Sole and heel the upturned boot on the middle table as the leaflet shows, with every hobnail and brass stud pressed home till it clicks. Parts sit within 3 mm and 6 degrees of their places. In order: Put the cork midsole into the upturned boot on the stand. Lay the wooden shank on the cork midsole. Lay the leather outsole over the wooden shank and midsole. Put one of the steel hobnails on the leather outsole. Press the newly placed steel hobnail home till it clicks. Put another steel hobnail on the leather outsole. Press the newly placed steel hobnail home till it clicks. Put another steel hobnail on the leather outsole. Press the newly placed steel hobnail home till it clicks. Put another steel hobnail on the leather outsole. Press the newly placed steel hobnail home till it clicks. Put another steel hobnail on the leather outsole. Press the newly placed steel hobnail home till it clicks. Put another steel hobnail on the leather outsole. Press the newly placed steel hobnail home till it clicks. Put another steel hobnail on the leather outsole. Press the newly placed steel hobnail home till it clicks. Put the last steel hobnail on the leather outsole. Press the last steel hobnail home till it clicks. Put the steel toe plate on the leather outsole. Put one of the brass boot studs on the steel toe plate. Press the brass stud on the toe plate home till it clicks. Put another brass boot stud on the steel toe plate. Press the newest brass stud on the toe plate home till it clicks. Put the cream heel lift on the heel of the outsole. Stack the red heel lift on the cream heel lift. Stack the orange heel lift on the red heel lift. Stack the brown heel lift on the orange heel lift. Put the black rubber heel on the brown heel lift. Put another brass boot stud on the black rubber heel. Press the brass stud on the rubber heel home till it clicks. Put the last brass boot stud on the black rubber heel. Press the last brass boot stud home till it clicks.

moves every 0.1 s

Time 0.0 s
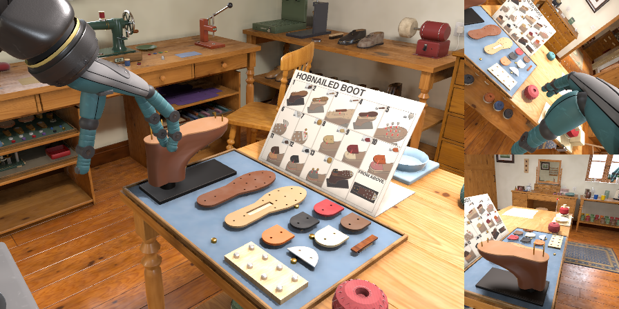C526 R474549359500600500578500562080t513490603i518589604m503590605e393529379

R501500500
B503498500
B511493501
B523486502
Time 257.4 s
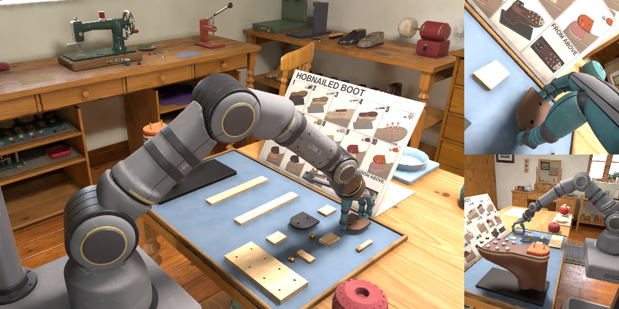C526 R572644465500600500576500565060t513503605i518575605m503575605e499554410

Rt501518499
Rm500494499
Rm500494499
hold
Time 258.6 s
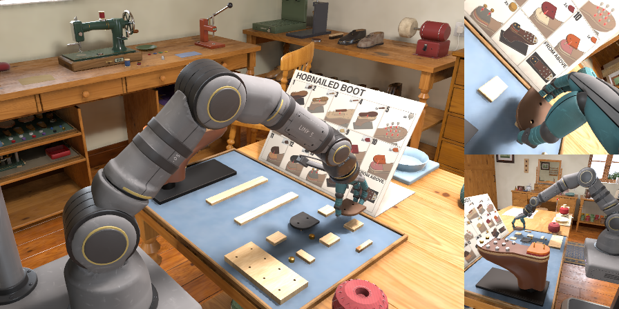C526 R567633467501600500576500565059t513503605i518574605m504575605e494548409

R445466520
R440467521
R438467521
R437467522
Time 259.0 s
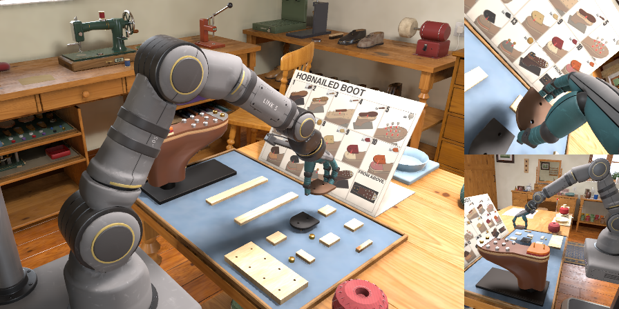C526 R549623474501600500576499565059t513503605i518574605m504575605e480539411

R437467522
R437467522
R438467522
R438467521
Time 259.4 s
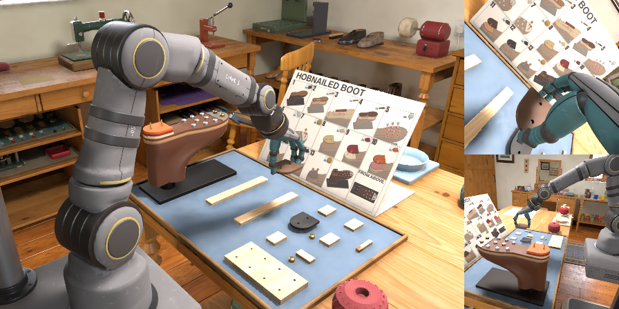C526 R530613480501600500576499565059t513503605i518574605m504575605e466533408

R438467522
R438467522
R438467522
R438467522
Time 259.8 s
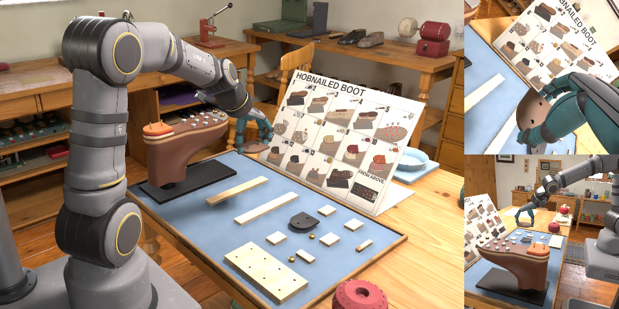C526 R511603487501600500576500565059t513503605i518574605m504575605e458531403

R438467522
R437468522499500501500
R437470522
R435475523
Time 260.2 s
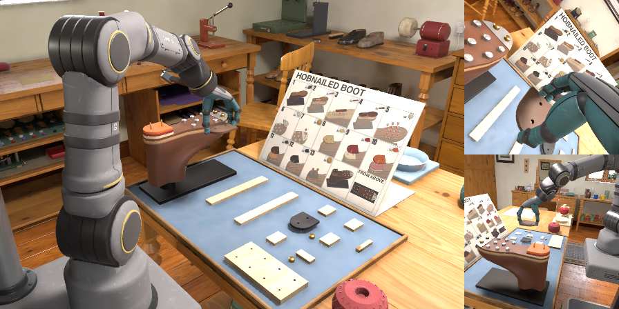C526 R491594493500600499576500565059t513503605i518574605m504575605e455530400

R434480523
R432488523
R432495523500500500500
R432500523
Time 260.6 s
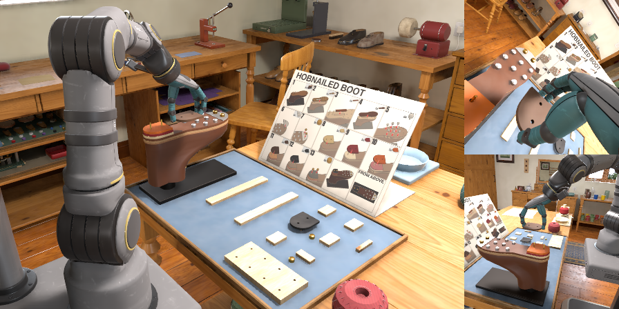C526 R471590500500600499576501565059t513503605i518574605m504575605e452531404

R435503523
R447506518
R462508513
R479508507
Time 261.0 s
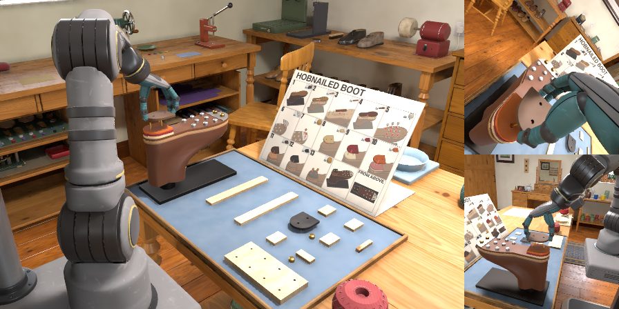C526 R455592506500600499577500564059t513503605i518574605m504575605e450532410

hold
R497502501
hold
hold
hold
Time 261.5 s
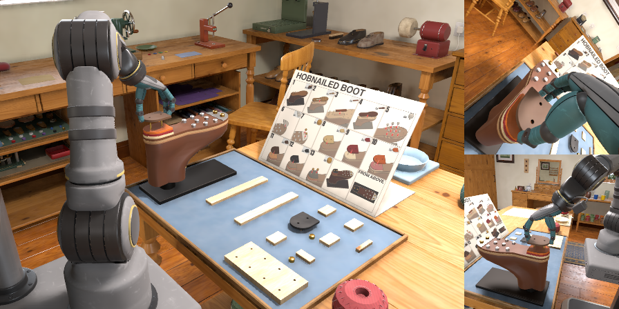C526 R453593507500600499576500565059t513503605i518574605m504575605e450533412

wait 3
R502499499
hold
hold
R502501499501501501500
R502502498502502501500
R502504498
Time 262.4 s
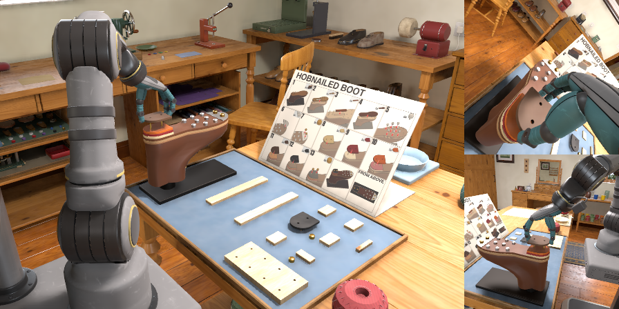C526 R453593506500600500577500564059t513503605i518574605m504575605e450533412

R502506498502502501500
R501509499
R501512499
R501513500
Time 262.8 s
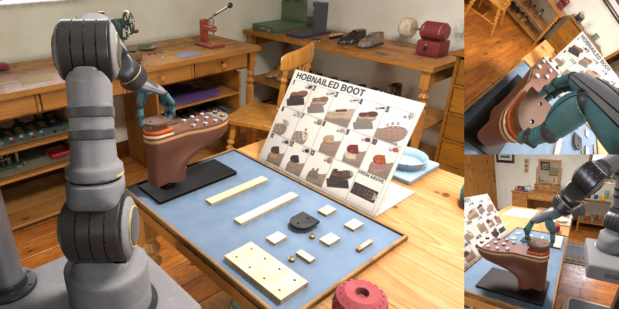C526 R453596506499600501578500563059t513503605i518574605m504575605e450533411

R501513500t502513500i499491500m500496500
Rt500504500i500497500m500499500
R501505499t500499500i500501500m500501500
Rt499499500i500501500m500501500
